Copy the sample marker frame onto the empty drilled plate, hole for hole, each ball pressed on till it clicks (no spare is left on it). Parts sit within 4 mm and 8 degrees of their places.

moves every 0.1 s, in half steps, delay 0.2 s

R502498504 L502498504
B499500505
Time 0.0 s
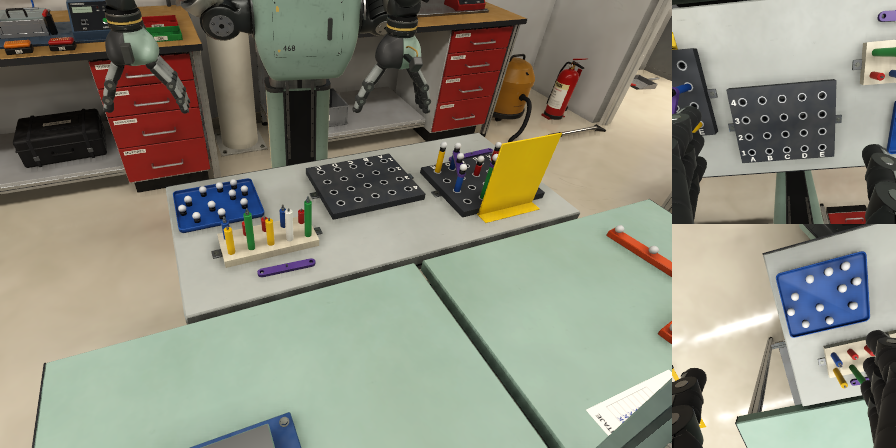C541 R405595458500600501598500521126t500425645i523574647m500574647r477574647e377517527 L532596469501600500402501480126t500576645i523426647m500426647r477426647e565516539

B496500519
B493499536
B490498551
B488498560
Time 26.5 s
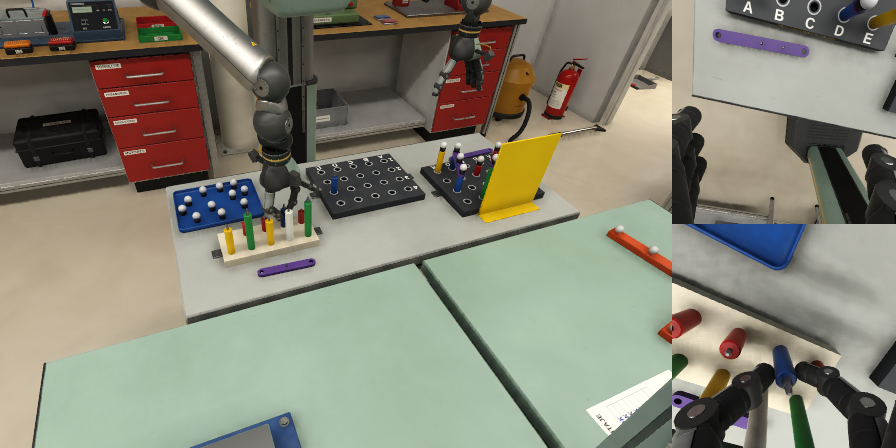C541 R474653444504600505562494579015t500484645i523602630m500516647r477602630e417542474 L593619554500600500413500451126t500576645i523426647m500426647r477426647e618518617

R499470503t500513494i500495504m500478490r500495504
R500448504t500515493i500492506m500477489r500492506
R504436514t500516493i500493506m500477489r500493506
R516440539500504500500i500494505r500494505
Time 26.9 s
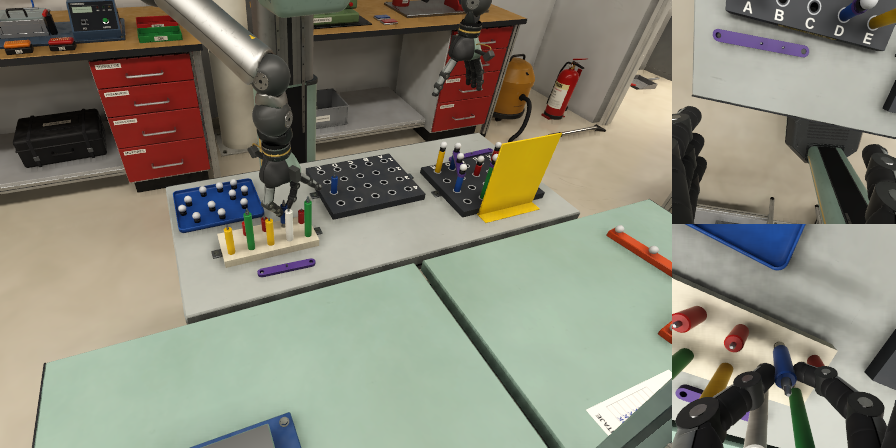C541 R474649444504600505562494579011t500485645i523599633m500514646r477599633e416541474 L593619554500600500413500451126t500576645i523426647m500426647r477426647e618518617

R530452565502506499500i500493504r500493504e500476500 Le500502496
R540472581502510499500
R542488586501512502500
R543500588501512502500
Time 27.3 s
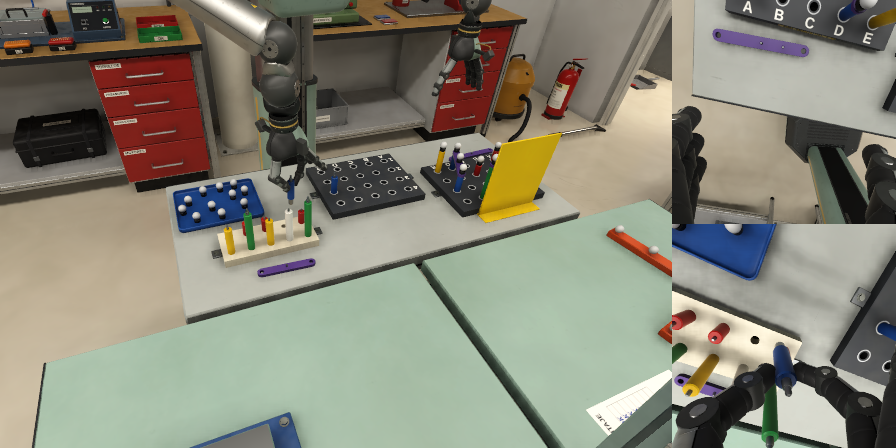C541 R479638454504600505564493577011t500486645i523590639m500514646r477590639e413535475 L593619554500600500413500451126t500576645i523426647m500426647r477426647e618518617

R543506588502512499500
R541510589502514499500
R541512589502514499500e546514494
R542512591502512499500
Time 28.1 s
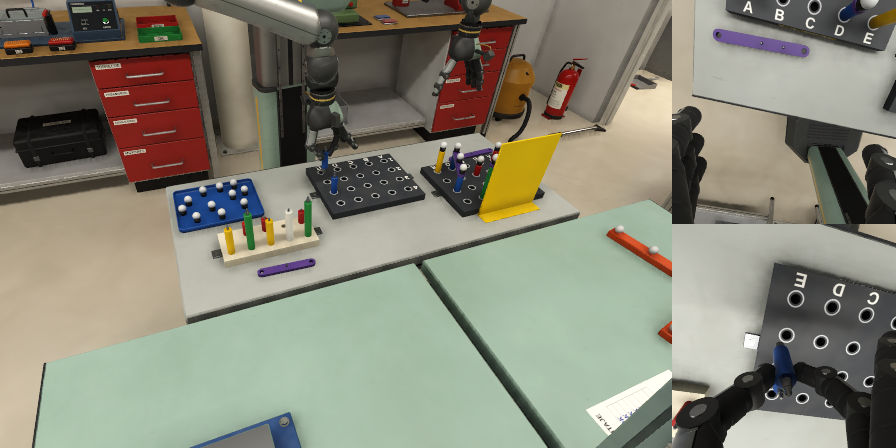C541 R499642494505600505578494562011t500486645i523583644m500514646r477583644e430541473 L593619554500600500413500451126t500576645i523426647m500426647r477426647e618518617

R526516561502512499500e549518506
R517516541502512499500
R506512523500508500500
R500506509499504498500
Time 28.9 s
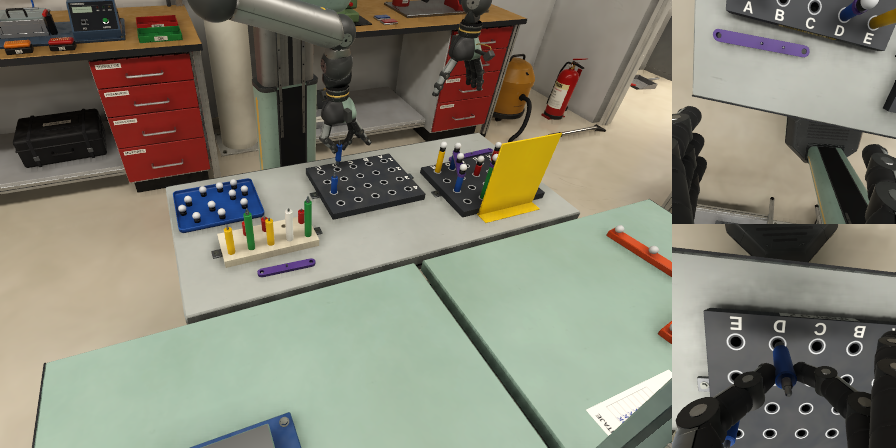C541 R506647508505600504585493553011t500486645i523583644m500514646r477583644e442547475 L593619554500600500413500451126t500576645i523426647m500426647r477426647e618518617

R497504497499500498500
R493510494500500496500
R492518497500500496500
R495524498
R496524502
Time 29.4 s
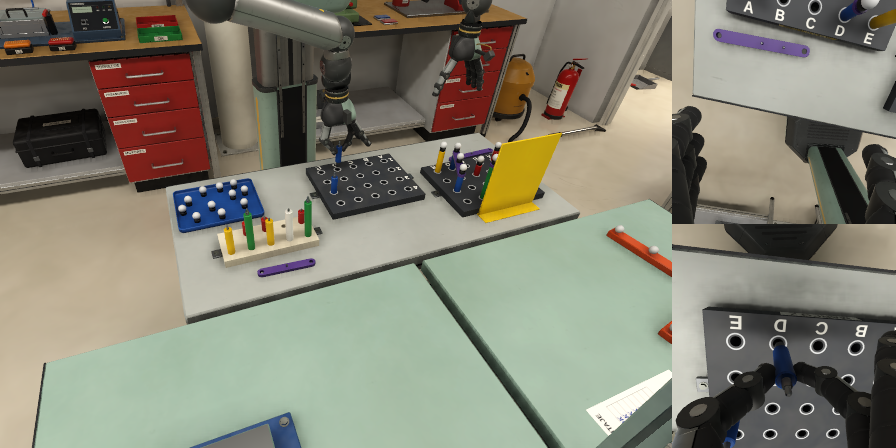C541 R506648507507600504584492553011t500486645i523583644m500514646r477583644e439548475 L593620554500600500413500451126t500576645i523426647m500426647r477426647e618518617

R498522501
R498514501
hold
R496500502
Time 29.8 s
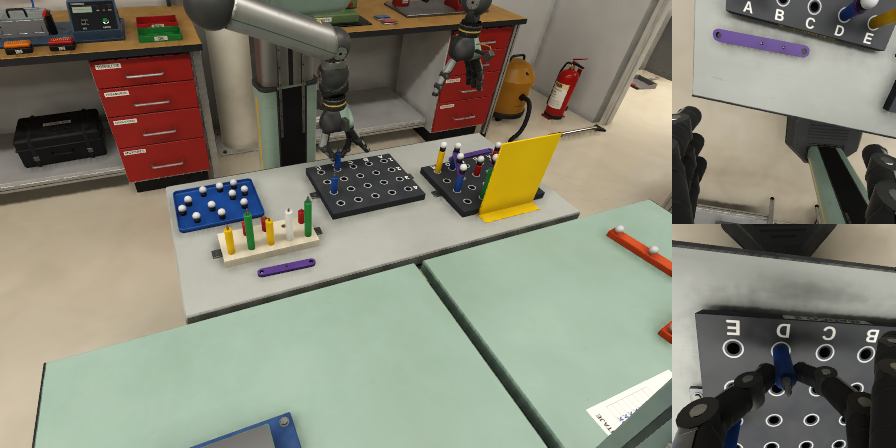C541 R505653507508600504584491553011t500486645i523583644m500514646r477583644e440551475 L593619554500600500413500451126t500576645i523426647m500426647r477426647e618518617

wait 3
R498498501t500508497i500503498m500488495r500503498
Rt500499500i500501500m500499500r500501500
Rm500501500
Rt500499500
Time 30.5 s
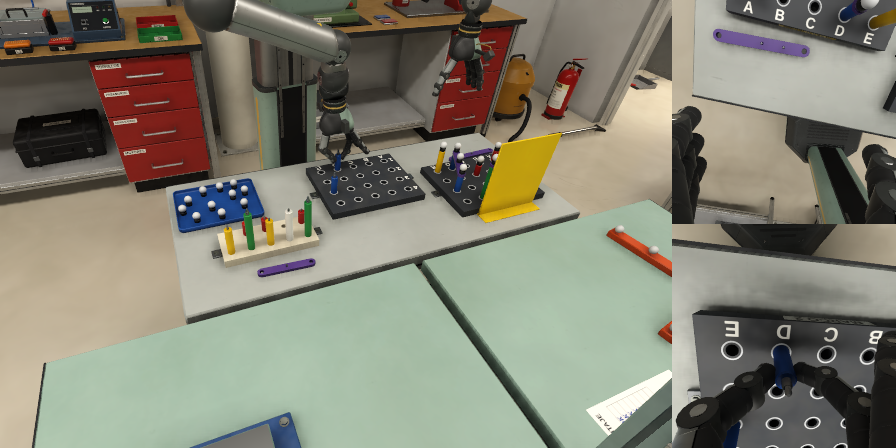C541 R505654507508600504584492553011t500486645i523583644m500514646r477583644e440552475 L593619554500600500413500451126t500576645i523426647m500426647r477426647e618518617

Rm500501500
Rt500499500
Rt500494500i500504497m500505500r500504497
R496498502t500489500i500511493m500509500r500511493
R496494502t500488500i500514490m500510500r500514490
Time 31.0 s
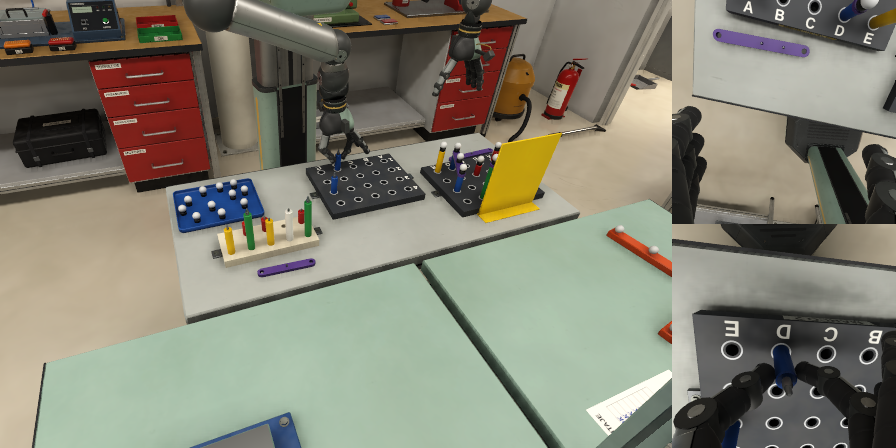C541 R505654507508600504584491553015t500484645i523584643m500517647r477584643e440552475 L593619554500600500413500451126t500576645i523426647m500426647r477426647e618518617

R498490501i500514490r500514490
R498480501t500495500
R496468500t500498500i500506495r500506495
R488454492
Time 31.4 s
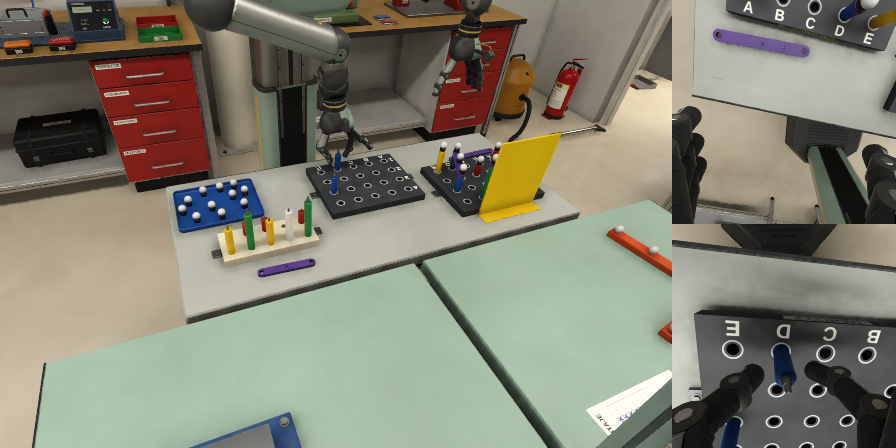C541 R505653507508600504584491553035t500473645i523596635m500526647r477596635e440551475 L593619554500600500413500451126t500576645i523426647m500426647r477426647e618518617

R475446483i500502498r500502498
R451456465500502500500e439464493
R427476448i500501499r500501499e415472497
R418496441500504500500e407482503
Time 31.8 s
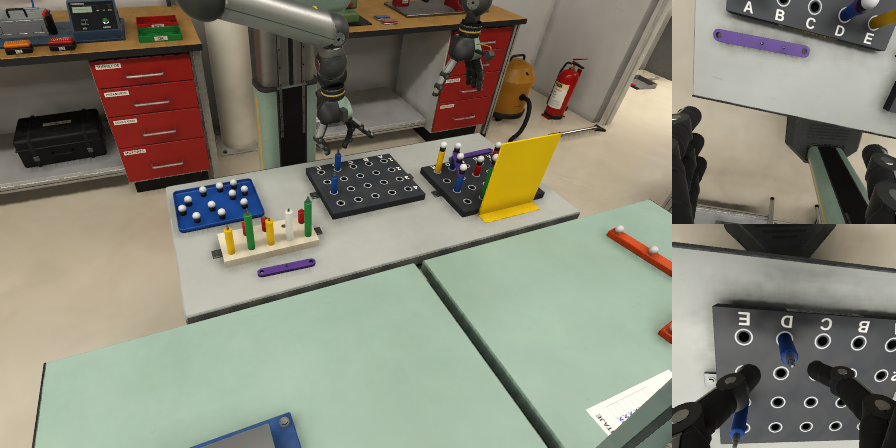C541 R502643504508600504584491553038t500471645i523602630m500527647r477602630e431544474 L593620554500600500413500451126t500576645i523426647m500426647r477426647e618518617

R415506440498506501500e408494510
R418510441498506501500e410500515
R418514443501506502500e416500519
R420516442501506502500e426496521
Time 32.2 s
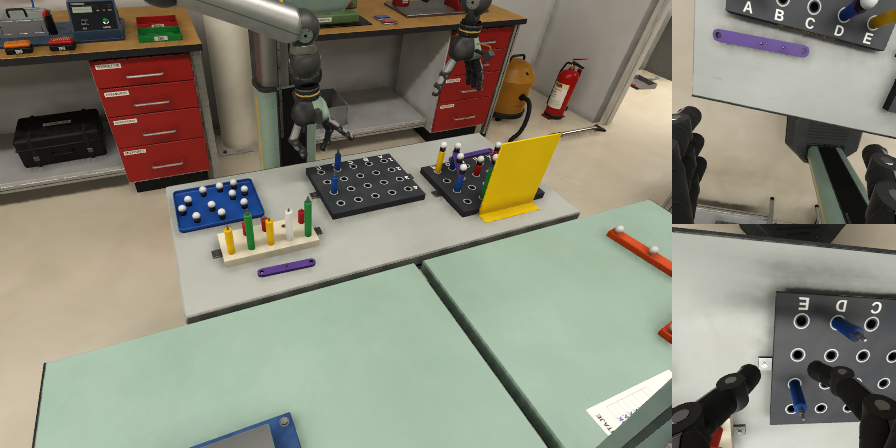C541 R487642493508600503586492550038t500471645i523603629m500527647r477603629e415541475 L593619554500600500413500451126t500576645i523426647m500426647r477426647e618518617

R420516442498506501500
R417518439498506501500
R418518441498506501500
R418516443498506501500
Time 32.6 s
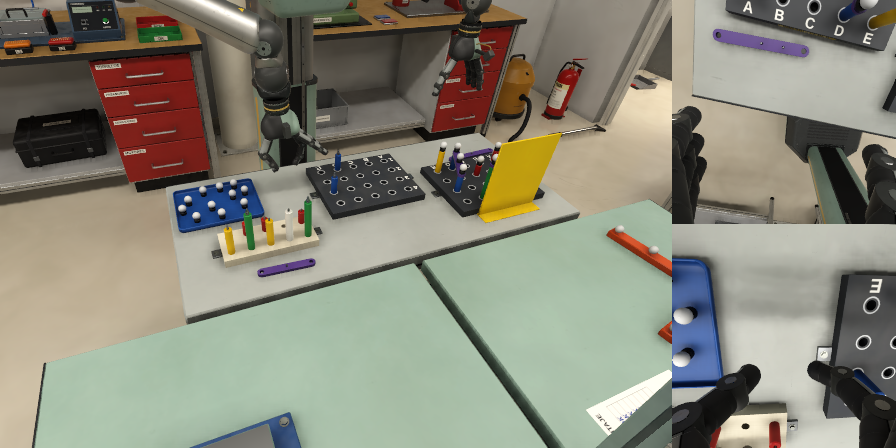C541 R469645480507600503588492546038t500471645i523603629m500527647r477603629e398541480 L593619554500600500413500451126t500576645i523426647m500426647r477426647e618518617

R418518443499506503500
R418520441499506503500e465498520
R421520444e473496517
R432520454500504500500
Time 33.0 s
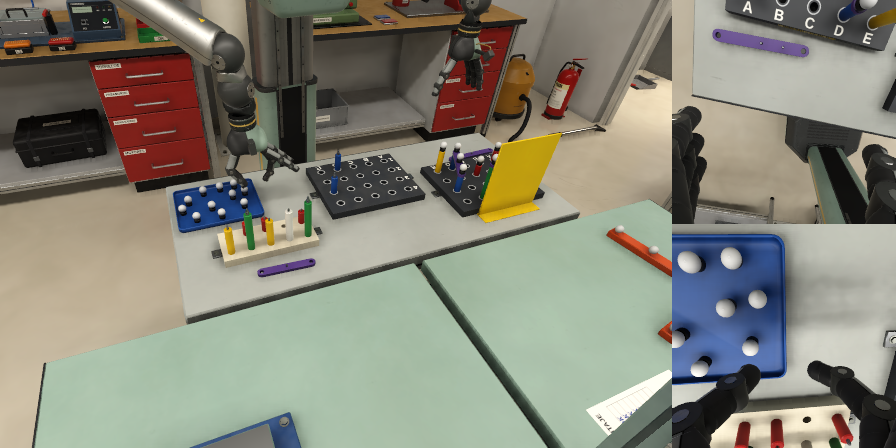C541 R451649468507600503590493542038t500471645i523603629m500527647r477603629e385542486 L593619554500600500413500451126t500576645i523426647m500426647r477426647e618518617

R445518462500506500500
R465516477499506503500
R481514487
R493506494498502501500
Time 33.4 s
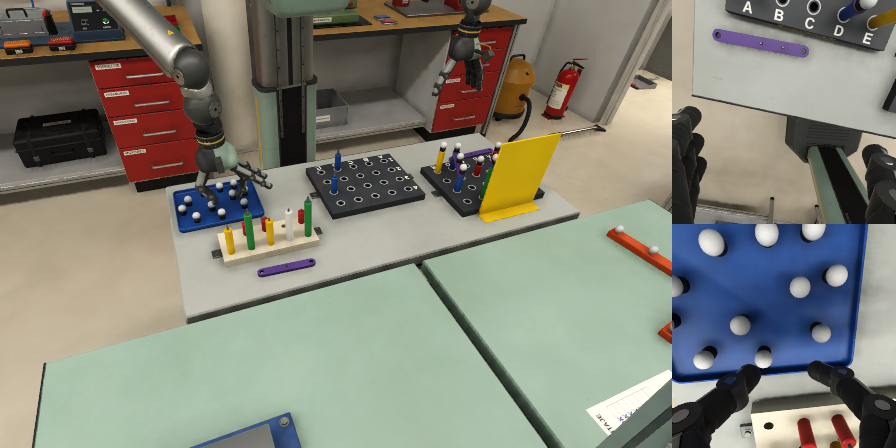C541 R437654457507600503592492539038t500471645i523603629m500527647r477603629e380542489 L593619554500600500413500451126t500576645i523426647m500426647r477426647e618518617

R498500501
hold
R499498503
R498502501t500502500m500498500
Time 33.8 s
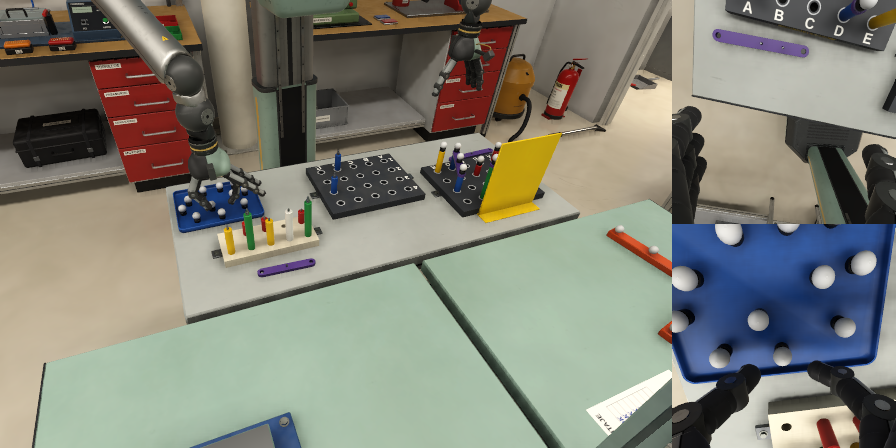C541 R434656455506600502593493537038t500471645i523603629m500527647r477603629e380542490 L593619554500600500413500451126t500576645i523426647m500426647r477426647e618518617

R499518503t500505500m500495500
R500534504t500509500m500491500
R500528504t500511500m500489500
R501512502t500503500m500498500
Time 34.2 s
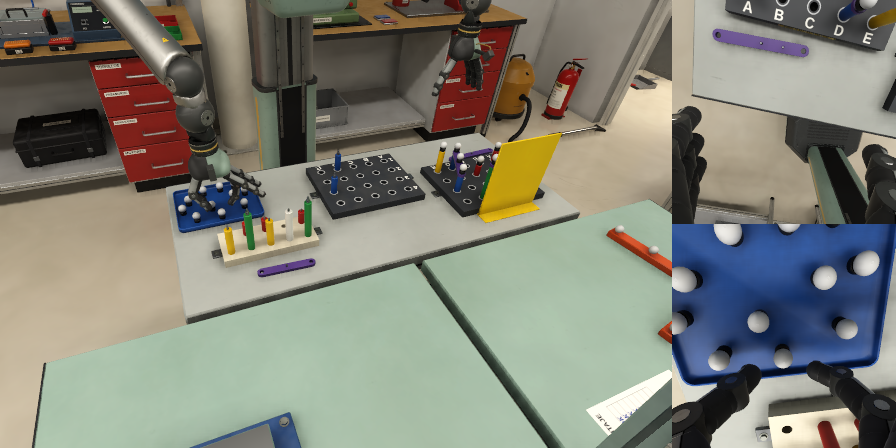C541 R434658455506600502593494537035t500473645i523603629m500526647r477603629e380543489 L593619554500600500413500451126t500576645i523426647m500426647r477426647e618518617

Rt500511496i500497502m500485494r500497502
Rt500501500i500499500m500498500r500499500
Rt500504500i500501499m500497501r500501499
Rt500510497i500500501m500487495r500500501
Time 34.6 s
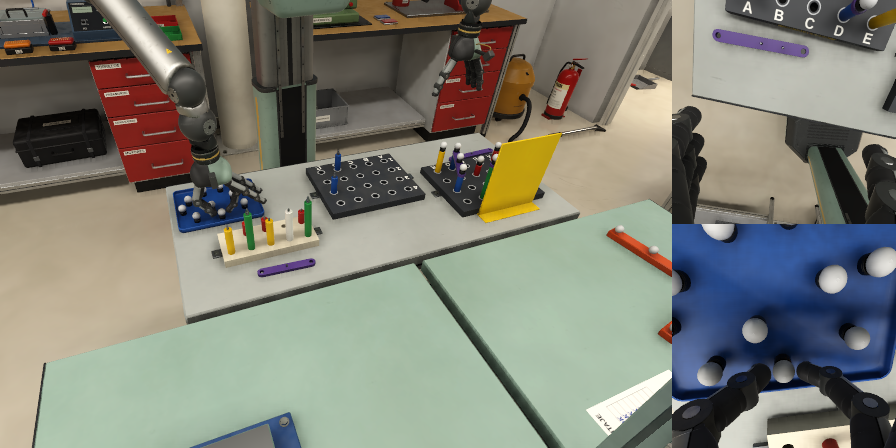C541 R434662455506600502593494537018t500481645i523602630m500517646r477602630e382545489 L593619554500600500413500451126t500576645i523426647m500426647r477426647e618518617

Rt500524489i500497502m500466480r500497502
R499496503t500532480i500494505m500454464r500494505
R500484500t500529483i500494505m500458470r500494505
R505470496t500529484i500494505m500459472r500494505
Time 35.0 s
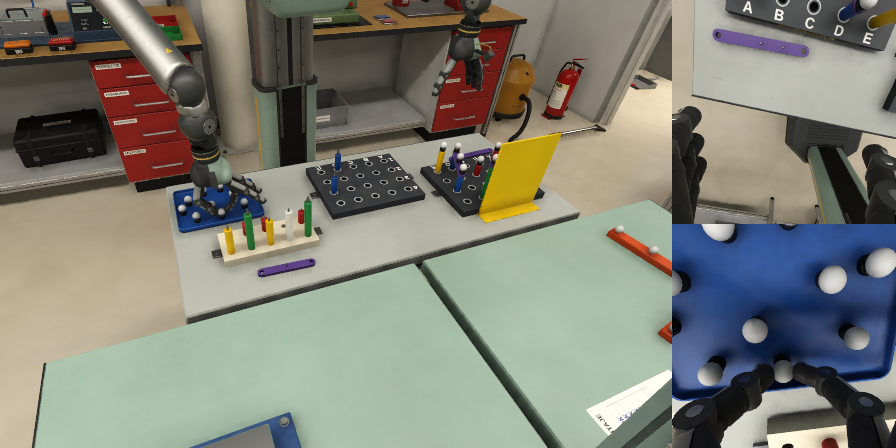C541 R434662455506600502593494537012t500484644i523600631m500513645r477600631e381545489 L593619554500600500413500451126t500576645i523426647m500426647r477426647e618518617

R519456484i500494505r500494505
R532448474i500493505r500493505
R546440461500498500500t500528485i500493504r500493504e540476473
R553436453i500493504m500459473r500493504
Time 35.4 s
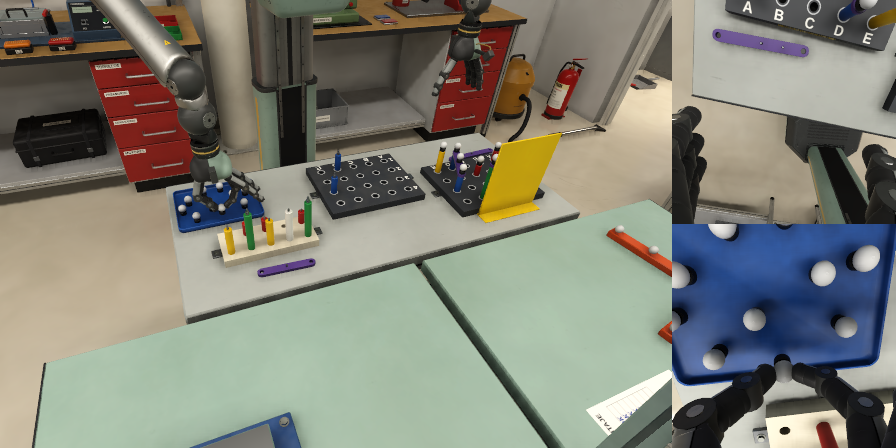C541 R436657453506600502593493537011t500485644i523594636m500513645r477594636e381543489 L593619554500600500413500451126t500576645i523426647m500426647r477426647e618518617

R557434447500498500500i500493504r500493504
R556438450i500493504r500493504
R558440449500498500500
R559440446500498500500
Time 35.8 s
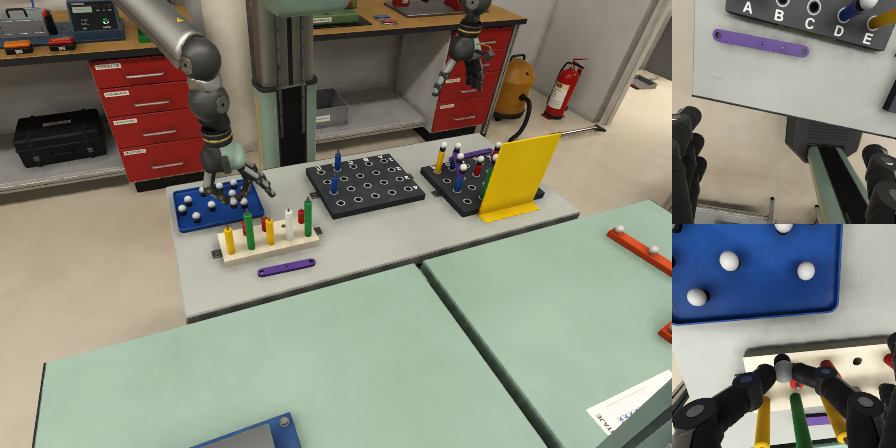C541 R447643443506600502592493538011t500485644i523586641m500513645r477586641e390538483 L593619554500600500413500451126t500576645i523426647m500426647r477426647e618518617

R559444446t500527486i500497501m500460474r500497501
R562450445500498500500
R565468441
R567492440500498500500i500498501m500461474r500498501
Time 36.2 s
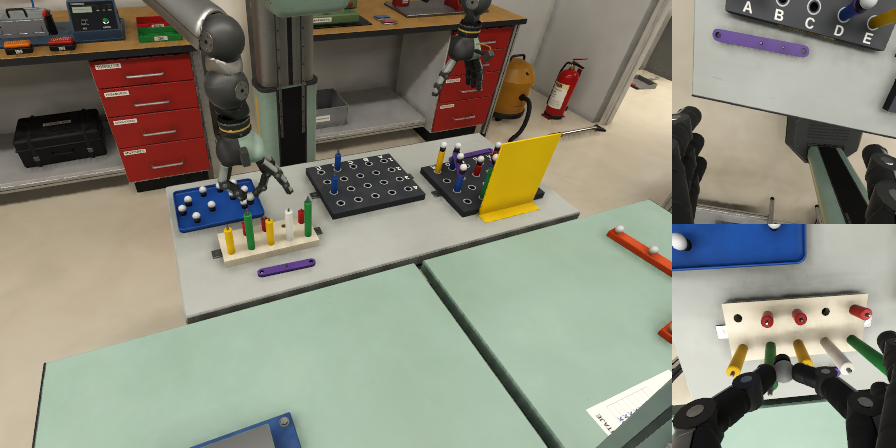C541 R459631431506600503592493539011t500485644i523580644m500513645r477580644e404534477 L593619554500600500413500451126t500576645i523426647m500426647r477426647e618518617

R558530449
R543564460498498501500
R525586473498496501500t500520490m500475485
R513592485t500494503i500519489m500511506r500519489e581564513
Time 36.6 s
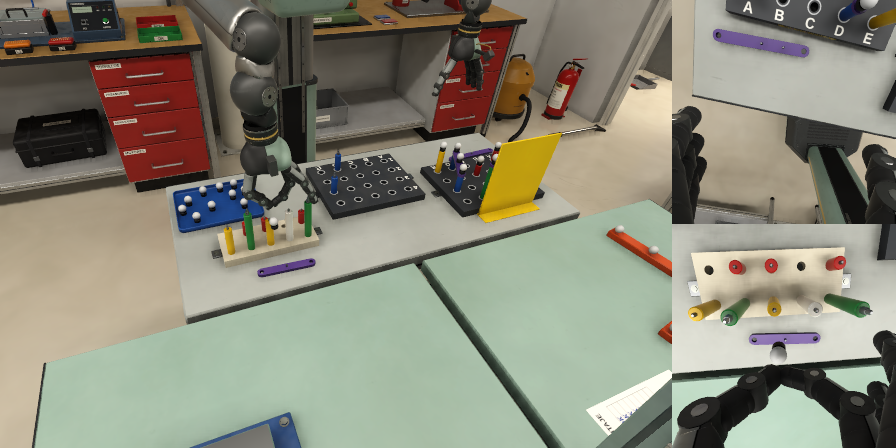C541 R475631417506600504591493540000t500491642i523578645m500502640r477578645e433538473 L593619554500600500413500451126t500576645i523426647m500426647r477426647e618518617

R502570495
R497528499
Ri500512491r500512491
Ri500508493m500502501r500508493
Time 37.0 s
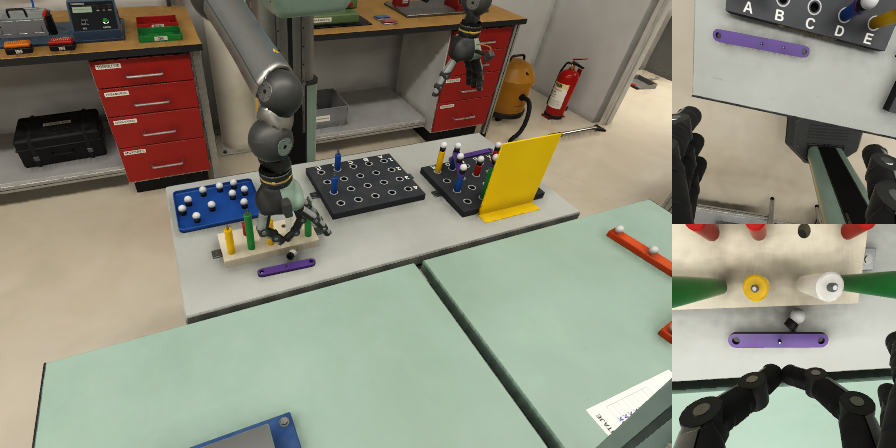C541 R478648413506600504591493542004t500488644i523593637m500510645r477593637e444548475 L593619554500600500413500451126t500576645i523426647m500426647r477426647e618518617

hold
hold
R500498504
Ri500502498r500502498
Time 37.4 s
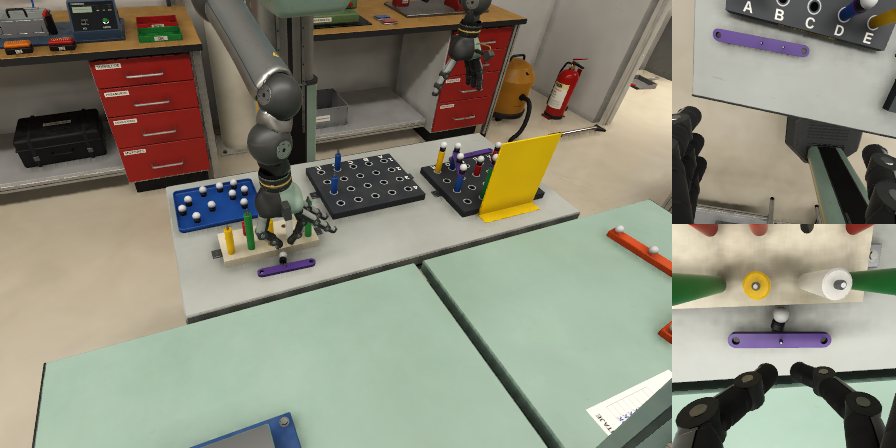C541 R478648413506600503591493542010t500486644i523600632m500513646r477600632e444548475 L593619554500600500413500451126t500576645i523426647m500426647r477426647e618518617

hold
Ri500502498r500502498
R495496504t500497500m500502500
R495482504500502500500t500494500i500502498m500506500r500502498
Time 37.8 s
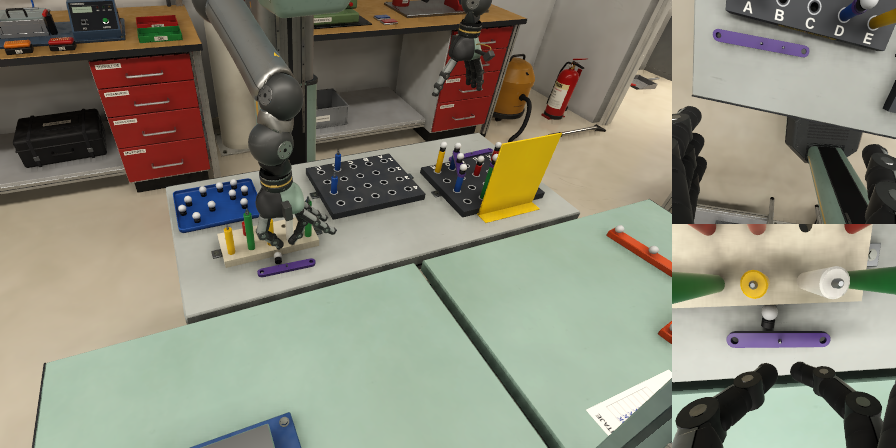C541 R478648413506600503591493542010t500486644i523598634m500513647r477598634e444548475 L593619554500600500413500451126t500576645i523426647m500426647r477426647e618518617

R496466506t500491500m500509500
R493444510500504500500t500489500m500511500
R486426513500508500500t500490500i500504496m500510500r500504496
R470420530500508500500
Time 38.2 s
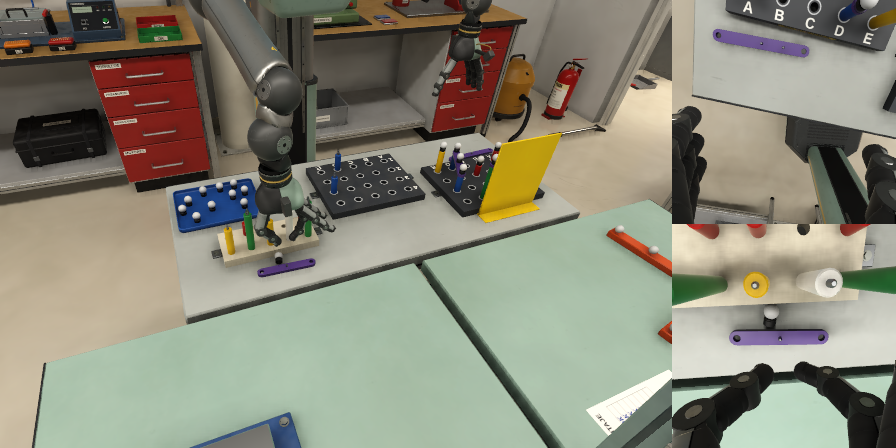C541 R478644414506600503591493541019t500481645i523596635m500517646r477596635e442545474 L593619554500600500413500451126t500576645i523426647m500426647r477426647e618518617

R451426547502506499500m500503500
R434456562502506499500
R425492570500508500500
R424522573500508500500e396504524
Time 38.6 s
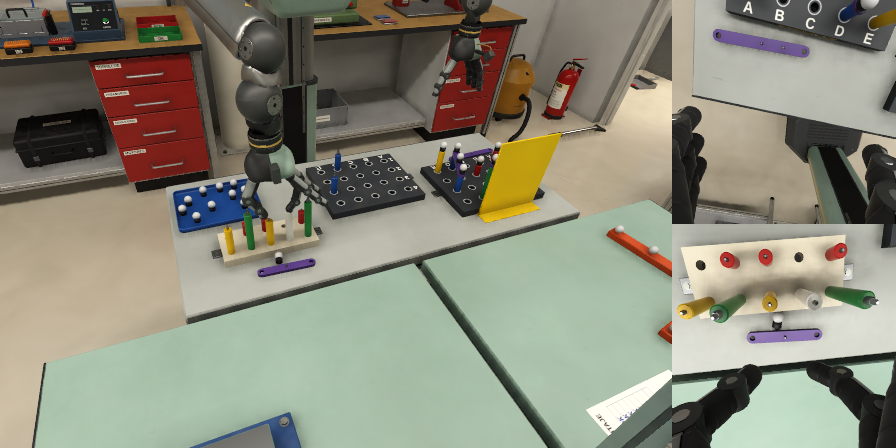C541 R472629419506600502593493536037t500472645i523595635m500527647r477595636e424535473 L593620554500600500413500451126t500576645i523426647m500426647r477426647e618518617

R427536571502506499500
R430544568502506499500
R430548568500506500500
R430548568500506500500
